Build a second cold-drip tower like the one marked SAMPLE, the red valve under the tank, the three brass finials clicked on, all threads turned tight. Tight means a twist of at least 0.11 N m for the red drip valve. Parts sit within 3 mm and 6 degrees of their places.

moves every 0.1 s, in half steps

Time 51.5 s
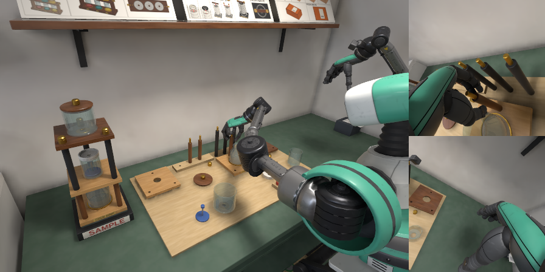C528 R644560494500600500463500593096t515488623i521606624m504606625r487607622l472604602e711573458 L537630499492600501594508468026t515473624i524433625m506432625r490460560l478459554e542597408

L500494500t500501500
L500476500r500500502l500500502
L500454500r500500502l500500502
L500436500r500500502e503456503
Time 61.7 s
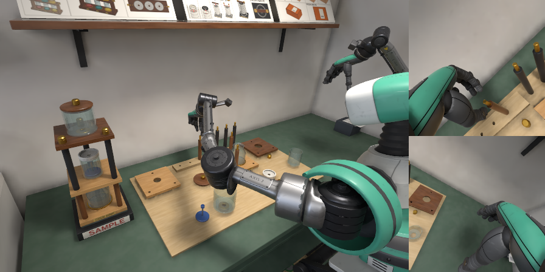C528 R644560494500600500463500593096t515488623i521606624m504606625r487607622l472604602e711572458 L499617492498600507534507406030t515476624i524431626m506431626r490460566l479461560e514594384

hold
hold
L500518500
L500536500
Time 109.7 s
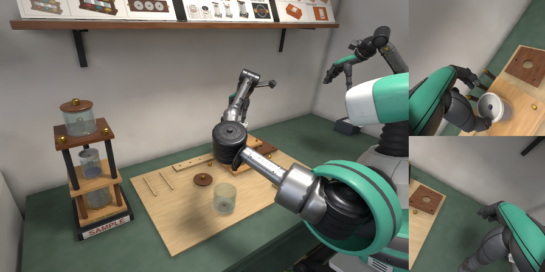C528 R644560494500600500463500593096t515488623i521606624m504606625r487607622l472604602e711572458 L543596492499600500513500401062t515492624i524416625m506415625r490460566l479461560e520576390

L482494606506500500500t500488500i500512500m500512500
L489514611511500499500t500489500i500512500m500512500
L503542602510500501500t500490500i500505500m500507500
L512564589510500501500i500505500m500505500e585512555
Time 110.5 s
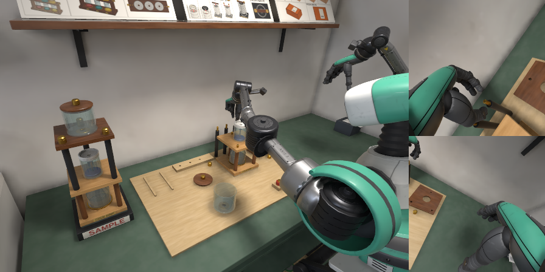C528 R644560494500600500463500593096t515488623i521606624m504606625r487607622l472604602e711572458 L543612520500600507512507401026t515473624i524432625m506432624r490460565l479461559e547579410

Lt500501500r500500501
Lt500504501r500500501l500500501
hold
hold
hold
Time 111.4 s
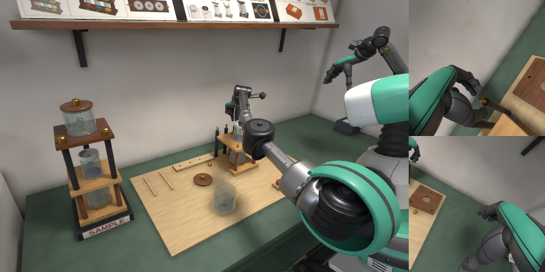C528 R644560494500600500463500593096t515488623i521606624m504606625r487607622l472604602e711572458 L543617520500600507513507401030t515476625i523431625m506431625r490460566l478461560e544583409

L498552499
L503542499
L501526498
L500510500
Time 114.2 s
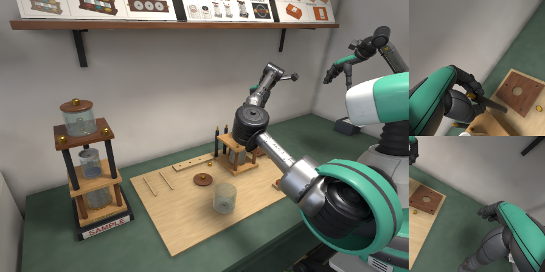C528 R644560494500600500463500593096t515488623i521606624m504606625r487607622l472604602e711572458 L568589500500600509513509401011t516466624i524441625m506441625r490459557l478459552e533567399

L482448399
L455456402
L429468412r500498499e434498427
L413478421e438502423
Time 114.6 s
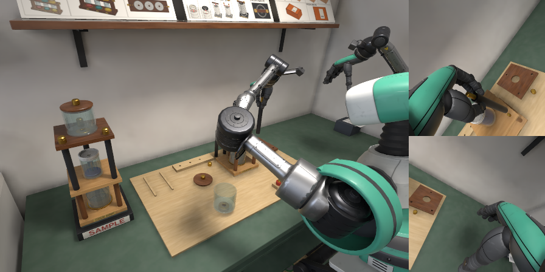C528 R644560494499600500463500593096t515488623i521606624m504606625r487607622l472604602e711572458 L561580481500600509513509401011t516466624i524441625m506441625r490458556l478459551e520565386

L401490430e442512423
L403500439e448520425
L421524454
L447536471
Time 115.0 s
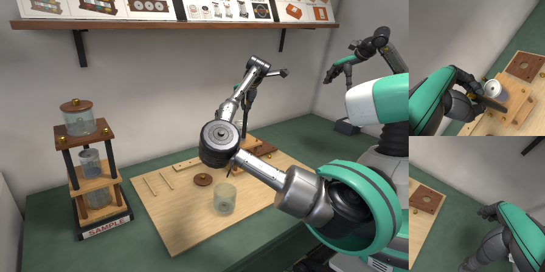C528 R644560494500600500463500593096t515488623i521606624m504606625r487607622l472604602e711572458 L543580469500600509513509401011t516466624i524441625m506441625r490457556l478459551e510569371

L473530486
L491512495
hold
hold
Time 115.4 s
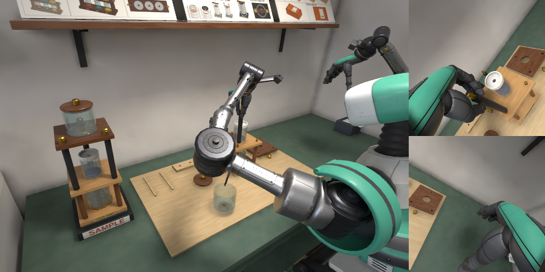C528 R644560494500600500463500593096t515488623i521606624m504606625r487607622l472604602e711572458 L540584467500600508513508401011t516466624i524441625m506441625r490457556l478459551e508572368

hold
L500502500499500502500
hold
L502504501499500504500
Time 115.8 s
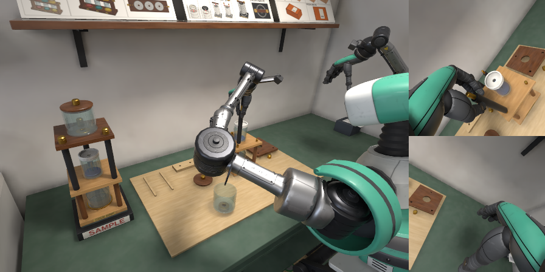C528 R644560494500600500463500593096t515488623i521606624m504606625r487607622l472604602e711572458 L540585467499600508513508401011t516466624i524441625m506441625r490457556l478459551e508571369

L502504501
L502506501
L500508500499500502500
L500512500
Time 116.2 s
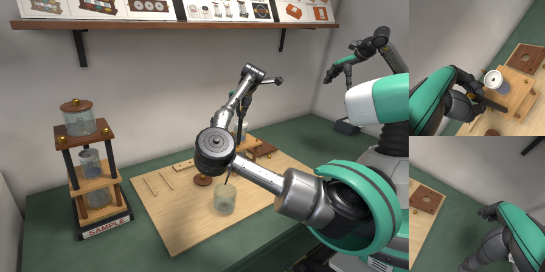C528 R644560494500600500463500593096t515488623i521606624m504606625r487607622l472604602e711572458 L540586467497600507512507401011t516466624i524441625m506441625r490457556l478459551e508572369

L500514500
hold
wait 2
L501500498
hold
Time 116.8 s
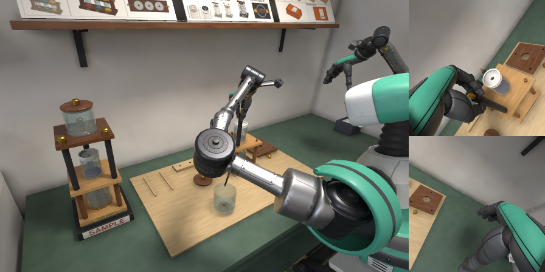C528 R644560494500600500463500593096t515488623i521606624m504606625r487607622l472604602e711572458 L540588467497600507512507401011t516466624i524441625m506441625r490457556l478459551e508572369

L500504500
L500512500
L501514498t500495499i500502500m500503499
L501510498t500501500i500501500m500501500
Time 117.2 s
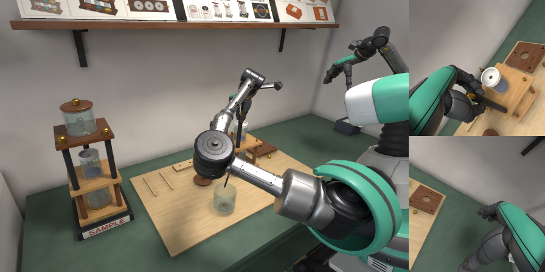C528 R644560494500600500463500593096t515488623i521606624m504606625r487607622l472604602e711572458 L540590467497600507512507401011t516466624i524440625m506441625r490457556l478459551e507573369

Li500499500m500499500
L500500500t500501500i500498500m500498500
Lt500501500i500497500m500497500
Lt500503500i500497500m500497500
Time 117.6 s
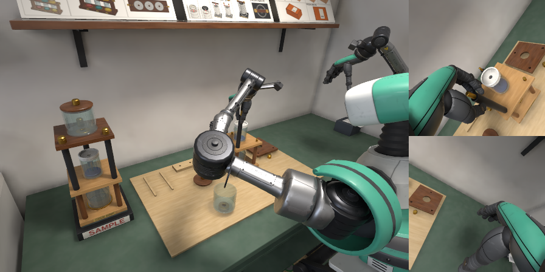C528 R644560494500600500463500593096t515488623i521606624m504606625r487607622l472604602e711572458 L540590467497600507512507401015t516468624i524438625m506439625r490457556l478459551e507574369

Lt500506500i500494500m500493500r500502504l500501502
Lr500501503l501502505
Lm500496500r500502507
Lr500501504
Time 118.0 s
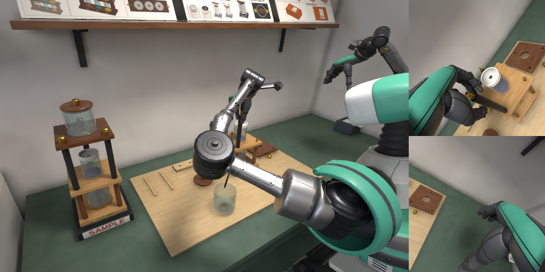C528 R644560494500600500463500593096t515488623i521606624m504606625r487607622l472604602e711572458 L540590467497600507512507401027t515474624i524432625m506432625r490459561l479461556e507574369

Lr500500504l500500502
Lr500500502l500500502
L500486500r500500502
L500462500r500500502l500500502
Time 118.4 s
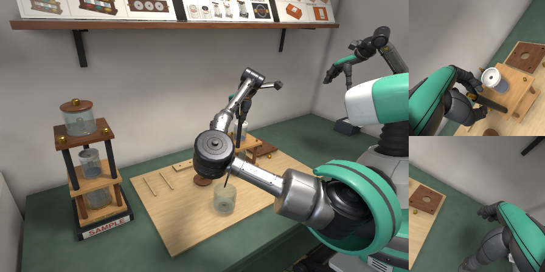C528 R644560494500600500463500593096t515488623i521606624m504606625r487607622l472604602e711572458 L540589467497600507512507401027t515474624i524432625m506432625r490459564l478461558e508573369

L500440500r500500502
L502430501r500501501e514466513
L495436520500504500500t500502500i499498500m500498500r500501501l501500501e522468522
L486452554501510498500e530476542
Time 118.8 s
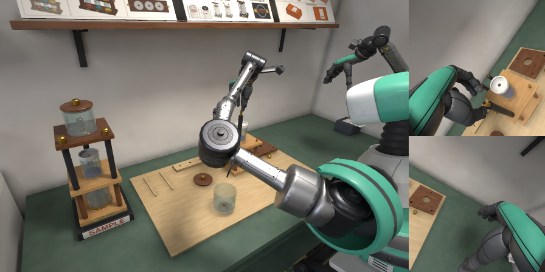C528 R644560494499600500463499593096t515488623i521606624m504606625r487607622l472604602e711571458 L539576470498600507511507401029t515475624i524431625m507431625r490460566l479461559e511567372

L480488584501516498500m500499500e535496563
L477520602501516498500e539506566
L481550599502512501500e535520563
L486572590502508501500e532532555
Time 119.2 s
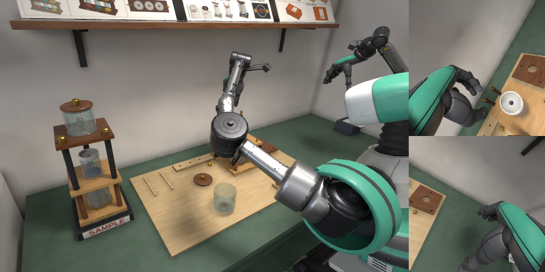C528 R644560495500600500463500593096t515488623i521606624m504606625r487607622l472604602e711572458 L535581489499600507501507400031t515476624i523430625m507431625r490460566l479461560e518568384

L490584579502506501500e529540550
L488590578503506499500e532540549
L488590578503508499500
L487592580503512499500
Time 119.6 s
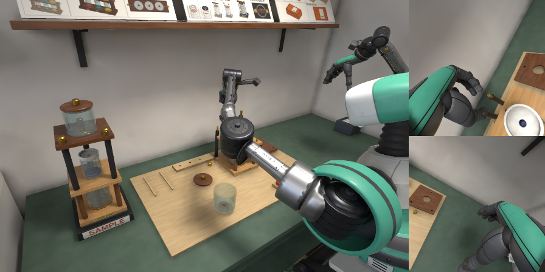C528 R644560494500600500463500593096t515488623i521606624m504606625r487607622l472604602e711572458 L533598504501600507496507400031t515476624i523430625m507431625r490460566l479461560e525575395

L489584570502512501500
L492576548502508501500
L495554526502504501500
L497528509
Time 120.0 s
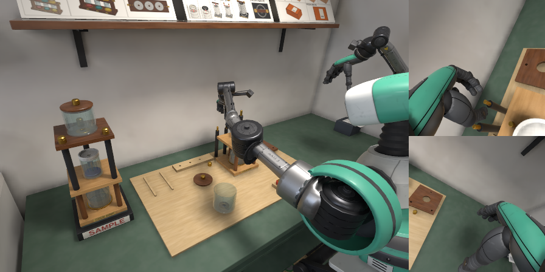C528 R644560494500600500463500593096t515488623i521606624m504606625r487607622l472604602e711572458 L531611513502600507491507401031t515476624i523430625m507431625r490460566l479461560e535582404

hold
L500500500502500501500
hold
L500502500
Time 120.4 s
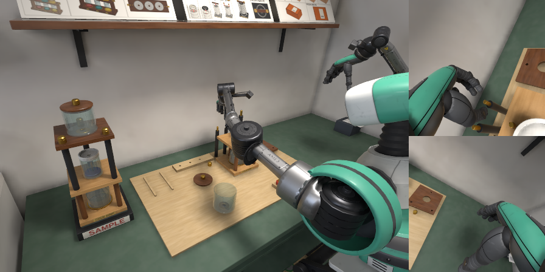C528 R644560494500600500463500593096t515488623i521606624m504606625r487607622l472604602e711572458 L531612513501600508490508401031t515476624i523430625m507431625r490460566l479461560e535582404

L500516500
L499534497
L499548497
L498552499
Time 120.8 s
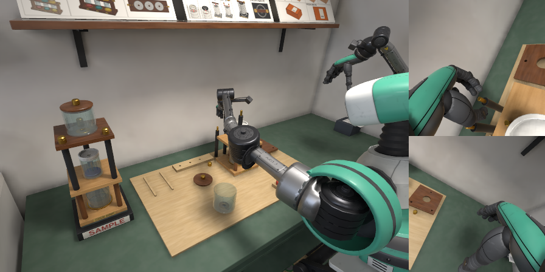C528 R644560494500600500463500593096t515488623i521606624m504606625r487607622l472604602e711572458 L531619513501600508490508401031t515476624i523430625m507431625r490460566l479461560e533585403

L500552500
L502544501
L501526498
hold
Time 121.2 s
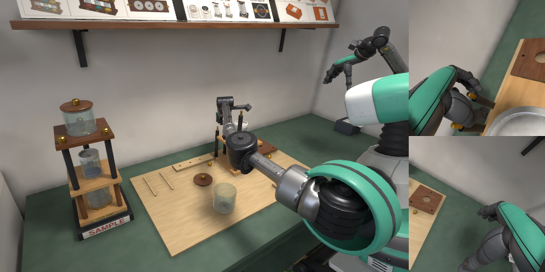C528 R644560494500600500463500593096t515488623i521606624m504606625r487607622l472604602e711572458 L531626513501600508491508401031t515476624i523430625m507431625r490460566l479461560e532590402

hold
L500500500t500497500i500503500m500503500
Lt500495500i500505500m500505500
Lt500495500i500505500m500505500
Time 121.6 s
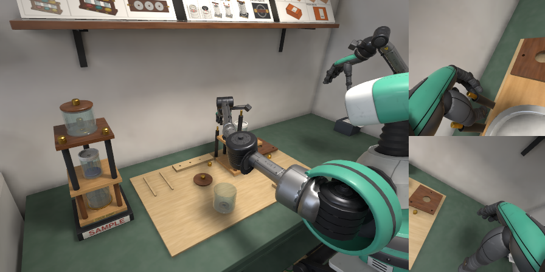C528 R644560494500600500463500593096t515488623i521606624m504606625r487607622l472604602e711572458 L531626513501600508490508401024t515473624i523434626m506434626r490460566l479461560e532590402

Lt500495500i500505500m500506500
Lt500496500i500505500m500506500
Lt500496500i500505500m500506500
Lt500496500i500506500m500506500
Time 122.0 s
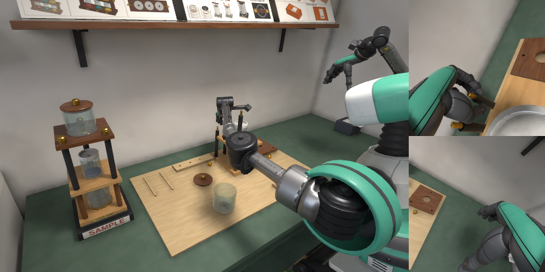C528 R644560494500600500463500593096t515488623i521606624m504606625r487607622l472604602e711572458 L531626513501600508490508401014t515469625i523439626m507441626r490460566l479461560e532590402

Lt499500500i500506500m500506500
Lt500498499i500501499m500502499
Lt500492498i500502499m500502498r500500499l500500499
Lt501486496i499502498m499503497r500500497l500500497
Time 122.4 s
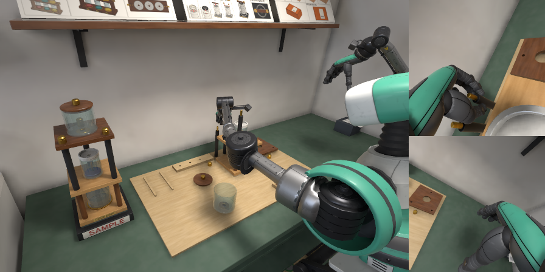C528 R644560494500600500463500593096t515488623i521606624m504606625r487607622l472604602e711572458 L531626513501600508490508401013t515469625i524441625m507442626r490460566l479461560e532590402

Lt501488497i499504499
L501496498i499505498m499505498r500500497
L501480498i499506498r500500497l501499498e500484500
L504460501500498500500l501499498
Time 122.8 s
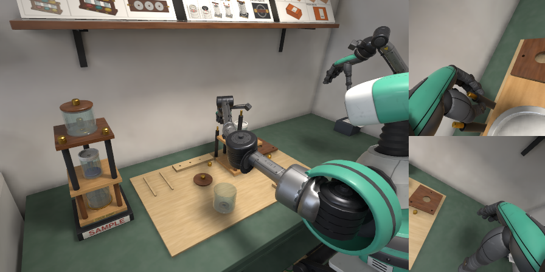C528 R644560494500600500463500593096t515488623i521606624m504606625r487607622l472604602e711572458 L531624513501600508491508401010t515467624i524441625m506443625r490460562l479460556e532589402

L523440508500492500500r500500497l501499498
L547434516500484500500r500500497l500500498
L574434525500474500500
L588440528500468500500r500499497l500500498
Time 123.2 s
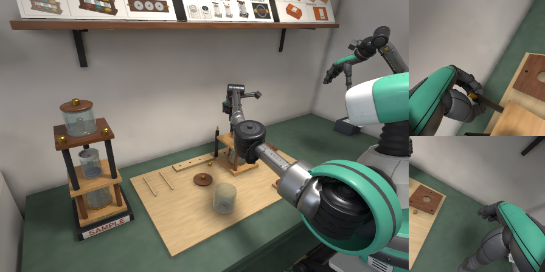C528 R644560494500600500463500593096t515488623i521606624m504606625r487607622l472604602e711572458 L541612517501600508504508400010t515467624i524441625m506443625r490460559l479460554e537582405

L593440519500464500500
L587432507499462502500
L574422483499462502500r499499499l500499499e535444502
L555416464500464500500e512440489
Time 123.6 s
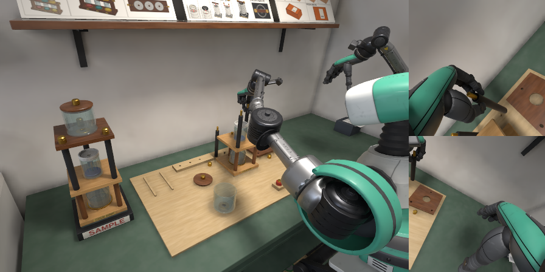C528 R644560494500600500463500593096t515488623i521606624m504606625r487607622l472604602e711572458 L557598517498600508529508404010t515467624i524441625m506443625r490459557l479459552e548573409

L527416446500466500500
L502422439500466500500i499506498r500499499l500499499
L470434441500464500500
L442452448498462499500
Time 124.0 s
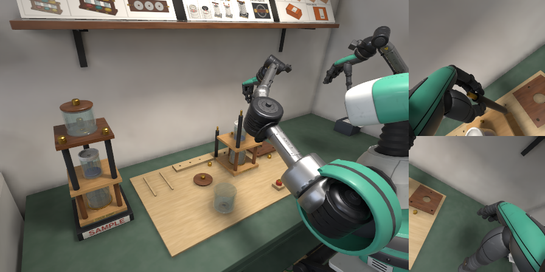C528 R644560494500600500462500593096t515488623i521606624m504606625r487607622l472604602e711572458 L558585507497600508548509413010t515467624i524441625m506443625r490458556l478458551e544563404

L415470458498462499500
L406486466498462499500
L415506475498470499500e472498482
L441520482498478499500e476502483
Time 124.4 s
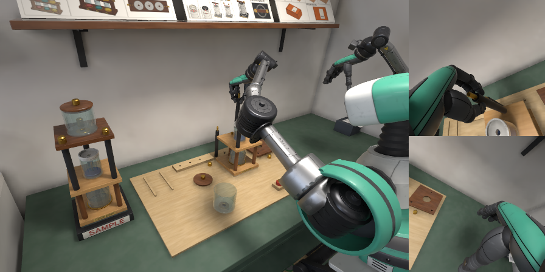C528 R644560494500600500463500593096t515488623i521606624m504606625r487607622l472604602e711572458 L539582499496600506569508428010t515467624i524441625m506443625r490458556l478458551e538561399

L469518491
L489508496
L500500500
hold
